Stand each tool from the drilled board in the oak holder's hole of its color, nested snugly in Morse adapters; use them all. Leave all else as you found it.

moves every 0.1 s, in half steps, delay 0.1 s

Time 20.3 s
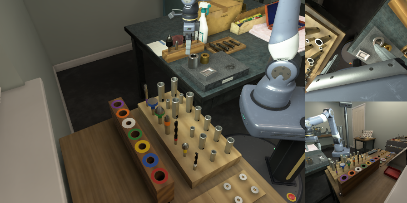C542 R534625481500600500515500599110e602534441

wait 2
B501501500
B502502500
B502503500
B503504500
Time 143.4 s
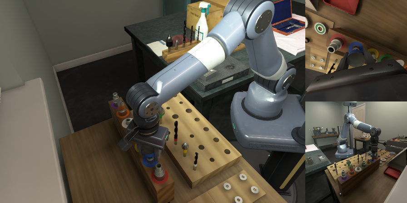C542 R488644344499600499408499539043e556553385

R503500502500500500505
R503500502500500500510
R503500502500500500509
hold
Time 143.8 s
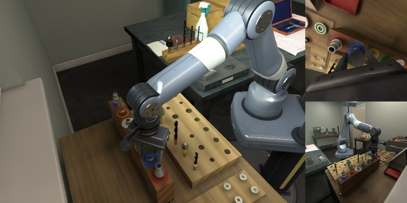C542 R489644344499600499408499539053e557553385

hold
R502494501
R502480501
R502462501
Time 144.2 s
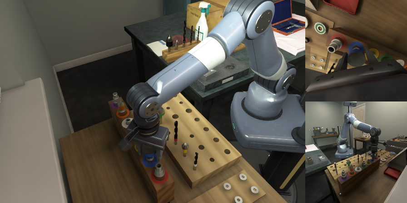C542 R489643344499600499408499539052e557553385

R502440504
R508428505
R526442514
R546470524
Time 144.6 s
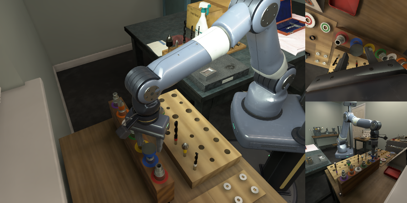C542 R490631345499600499408499539052e560550387

R567502536
R579526543500500500485
R583542545
R578552542
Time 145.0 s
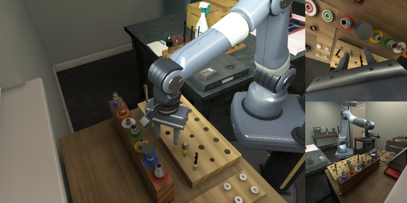C542 R504633353499600499408499539043e571542393

R564554533
R549548527
R532534518
R517524511
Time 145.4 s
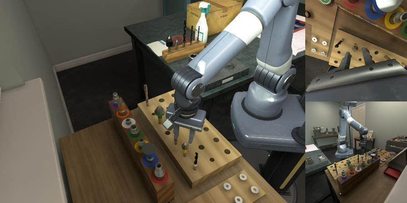C542 R517644359499600499408499539037e578538397

R507512504
R503506502
hold
hold
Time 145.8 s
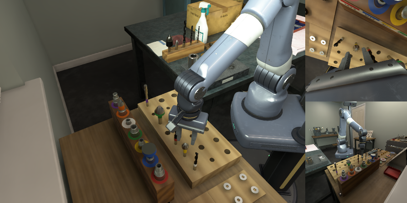C542 R519647360499600499408499539037e577538397

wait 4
R499500502
hold
hold
hold
R502516504498500499500
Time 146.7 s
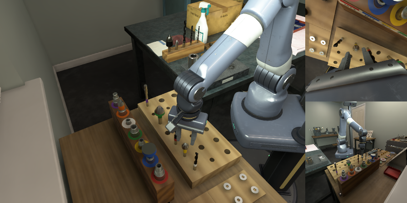C542 R518647360499600499408499539037e577538397

R502536504
R501554503
R502562501
R502550501
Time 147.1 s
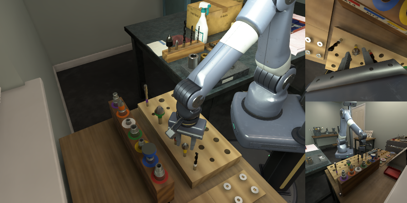C542 R518656360500600499408500539037e573540395

R502530501
R501514503
hold
hold
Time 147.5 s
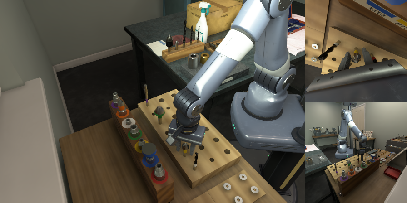C542 R518662360499600499408500539037e569543392

R502498501500500500476
hold
hold
hold
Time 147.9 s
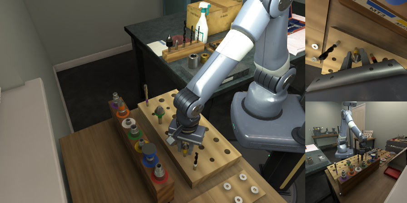C542 R518662360500600499408500539025e569543392

hold
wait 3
R501478503
R501454503
R501424503
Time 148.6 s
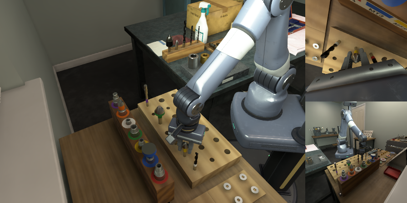C542 R518659360499600499408500539024e570542393

R494406501
R472404499
R446416499
R426430498
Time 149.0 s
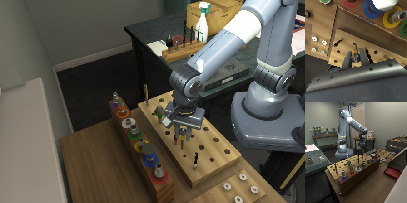C542 R514640360499600499408500539024e577538398

R417436497
R414438498
R414442498
R421452498
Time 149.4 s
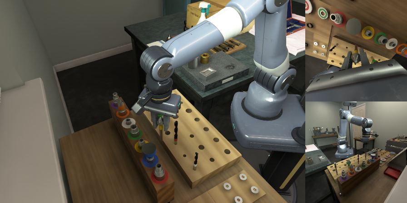C542 R493625359500600499408500539024e567543396

R433464498
R451484500
R471500501
R487504501
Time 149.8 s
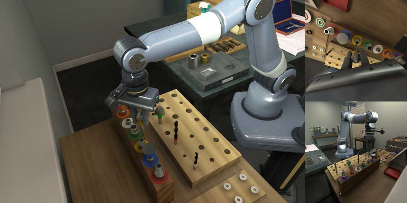C542 R482621358500600499408500539024e559548394

R499502502
hold
R502500501
hold
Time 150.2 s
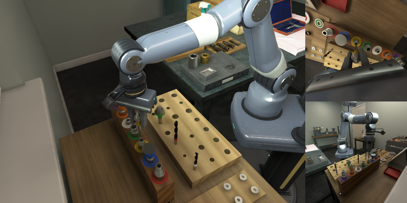C542 R481621358500600499408500539024e558549394

hold
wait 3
R505496503
hold
hold
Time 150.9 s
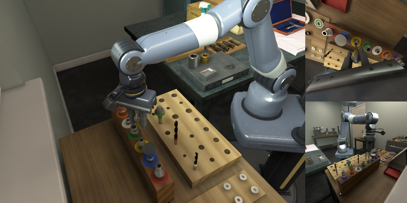C542 R481622358500600499408500539024e558549394

hold
R502502501
R502506501
R502512501
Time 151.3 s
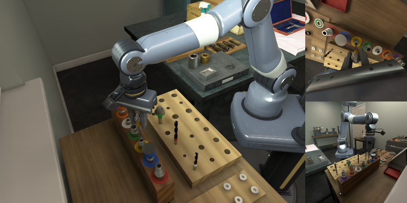C542 R481623358500600499408500539024e558549393

R501518503
R501528503
R503540502
R503554502
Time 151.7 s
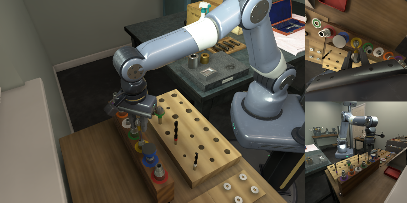C542 R481628358500600499408500539024e557550393

R502560501
R501548503
R502526504
hold
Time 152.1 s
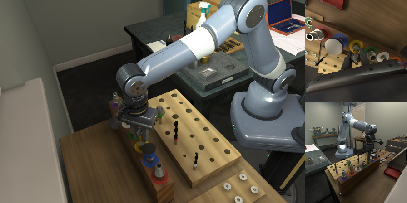C542 R481639358499600499408500539024e555552392

R503502502
hold
hold
R502500501500500500507
R502500501500500500510
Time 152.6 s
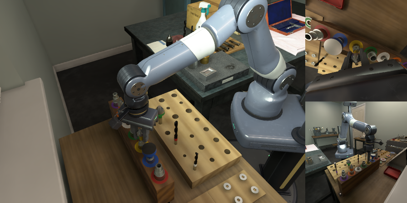C542 R481639358499600499408500539024e555552392

hold
hold
hold
R503494502
R503478502
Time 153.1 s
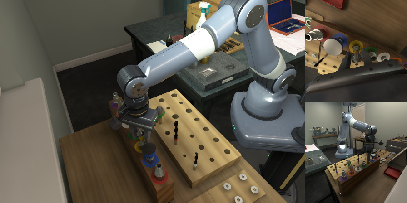C542 R481640358499600499408500539034e555552392

R502456501
R501430503
R504414505
R508428517500506500500
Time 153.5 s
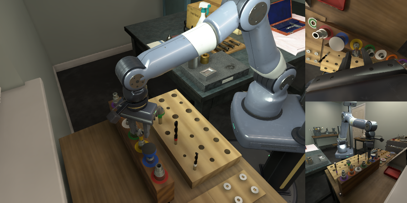C542 R481631358499600499408500539034e557550393

R512458534500514500500
R521496561500526500500
R531524581500534500519
R536538593500538500500
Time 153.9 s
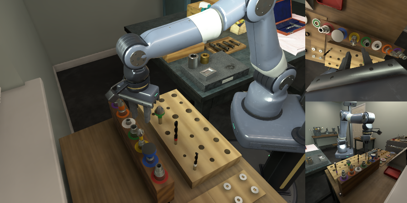C542 R484622365499600499413500549034e562546397

R536542593500538500500
R535544595500538500500
R535542595500538500500
R532540584501538498500
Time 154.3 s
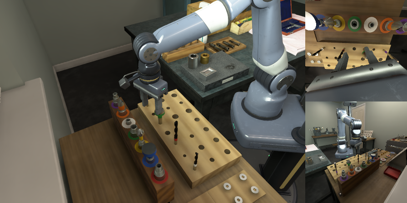C542 R491631385499600499430500572053e568540406

R526538568501536498500
R517534544500528500500
R508524524500518500500
R505512510500510500500
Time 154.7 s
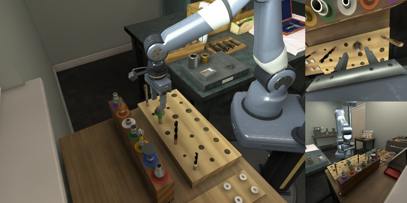C542 R497640400499600499451501587053e571539411

R502504504
hold
R500500500
hold
hold
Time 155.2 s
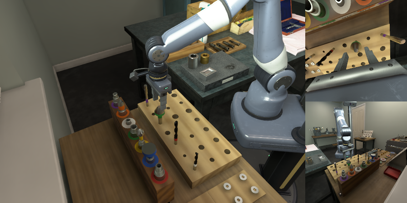C542 R497641401499600499455501589053e570539411

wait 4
R500500500
hold
hold
hold
R503518502
R503540502
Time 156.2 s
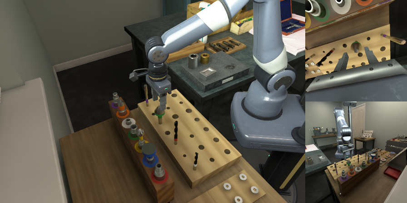C542 R497642401499600499455500589053e570539411

R502562501
R502570501502498501500
R502556501
R502536501500500500500
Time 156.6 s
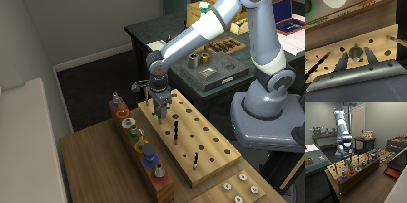C542 R497656401499600500454500589053e564542410

R502516501
hold
hold
R502498501500500500476
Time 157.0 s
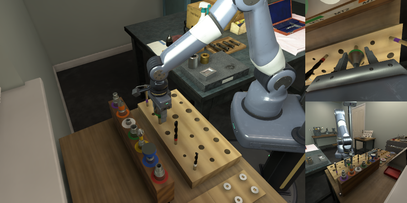C542 R497659401499600500455500589053e561544410

hold
hold
hold
hold
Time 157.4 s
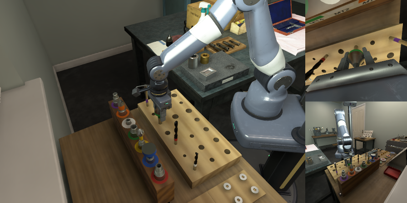C542 R497659401499600500455500589041e561544410

hold
R502478501
R502454501
R500422500
R498398496
R485396479
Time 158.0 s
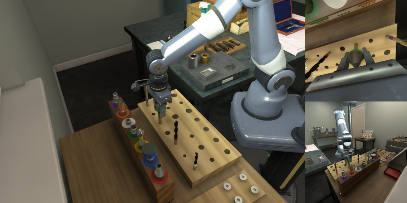C542 R497650401499600500455500589041e566541410

R469408459
R455420443
R451428436
R448432432
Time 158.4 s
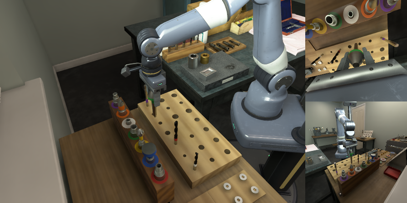C542 R491630393499600500454500589041e569540408

R448434432
R451450436
R457468444
R471486460
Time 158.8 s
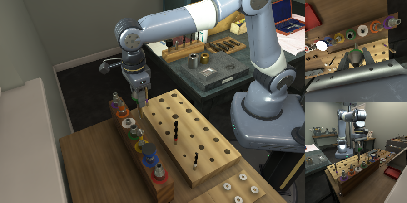C542 R478616377500600500454500589041e558547400

R482498477
R494504491
R501502498
R503500502499500502500
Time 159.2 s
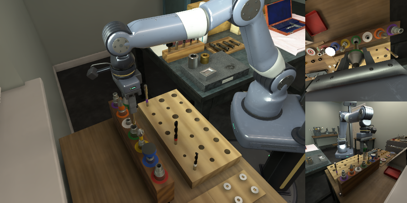C542 R474617372500600500454500589041e555550399

hold
hold
hold
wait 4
R504498505
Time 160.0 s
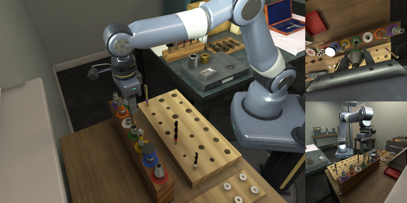C542 R474617372499600499454500589041e555549399

R504504505
R502510504
R503516502
R503532502
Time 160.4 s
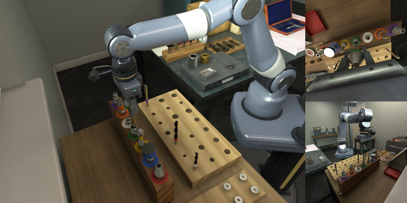C542 R474619372499600499454500589041e555549399

R502550501
R502568501
R502574501
R502552501
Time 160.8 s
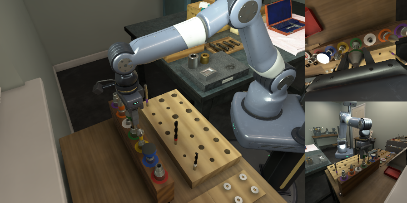C542 R474633372499600499455500589041e553551398

R503524502
R503506502
hold
hold
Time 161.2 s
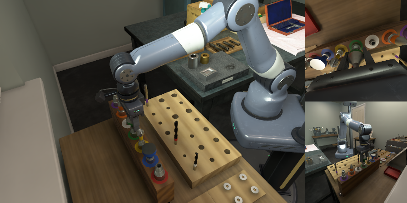C542 R474638372499600499455500589041e552552398

R503498502498500499505
R503498502498500499510
R503498502500500500509
R501496503
R502482501
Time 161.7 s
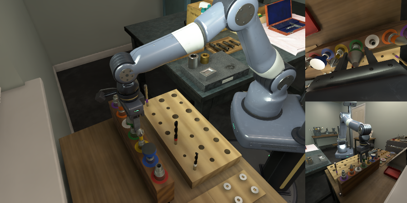C542 R474638372499600499455501589050e552552398

R503464502
R503436502
R503416502
R508418503
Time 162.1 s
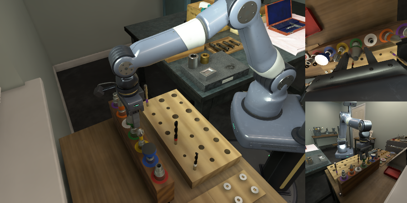C542 R474630372499600499454500589050e553551398

R518438502
R538474503
R563500505
R581522506
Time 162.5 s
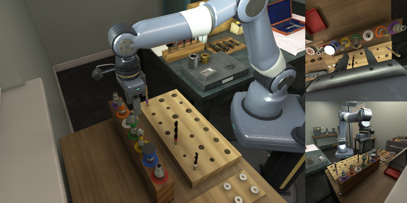C542 R480618372499600499454500589050e562545400

R591532506500500500474
R596536506
R591536506
R578538507
